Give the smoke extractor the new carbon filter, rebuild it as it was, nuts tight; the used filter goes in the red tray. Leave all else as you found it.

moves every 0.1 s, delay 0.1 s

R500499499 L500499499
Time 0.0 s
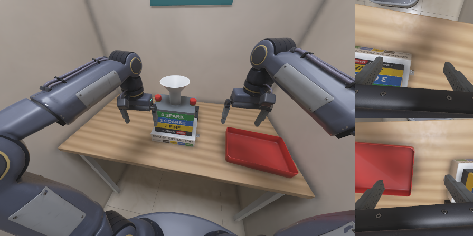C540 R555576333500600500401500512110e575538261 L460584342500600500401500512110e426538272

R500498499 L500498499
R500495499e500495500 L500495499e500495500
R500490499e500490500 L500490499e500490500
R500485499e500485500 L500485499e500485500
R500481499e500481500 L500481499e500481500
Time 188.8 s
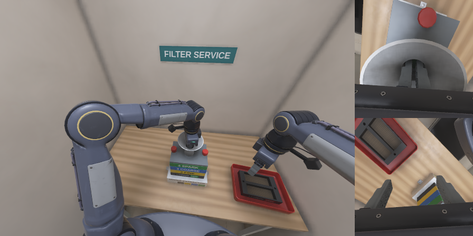C540 R575612310500600501423500436080e580539233 L512627343500600500491500600006e451544300

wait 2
L499495499
L499484499
L500472499
L499462499
L499458499500500500540
L499465498500500500540
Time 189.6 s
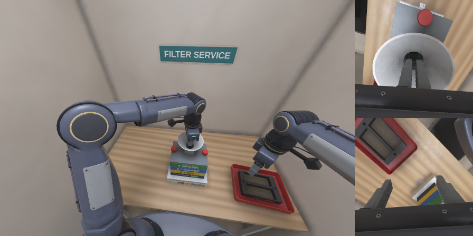C540 R575612310500600501423500436080e580539233 L512614343500600500492500600006e449542297

L494474496500500500540
L481482488500500500540
L468487480500500500540
L460489475500500500539
L457492473
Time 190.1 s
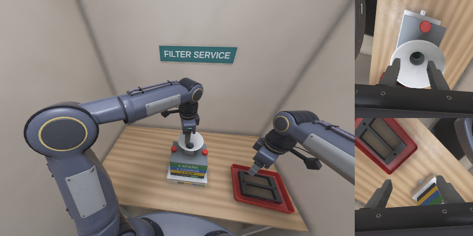C540 R575612310499600501423500436080e580539233 L503602337501600500492500600062e439539287

L456494472
L458495474
L463496477
L473497483
L481498488
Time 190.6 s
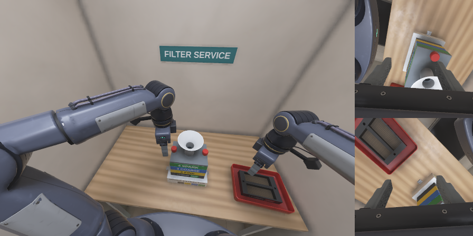C540 R575612310500600501423500436080e580539233 L482600324501600500491500600080e425538268

L489499493
hold
L499500499
hold
hold
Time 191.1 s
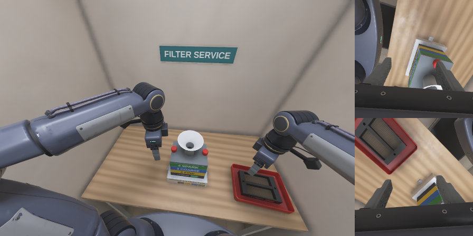C540 R575612310500600501423500436080e580539233 L478600321500600500491500600080e423538265

hold
hold
hold
hold
hold
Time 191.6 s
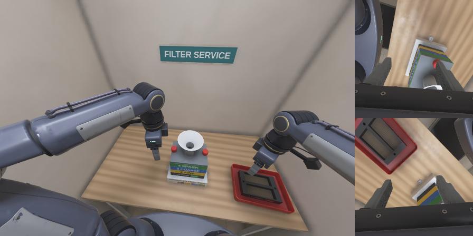C540 R575612310500600501423500436080e580539233 L478600321500600500491500600080e423538265

done
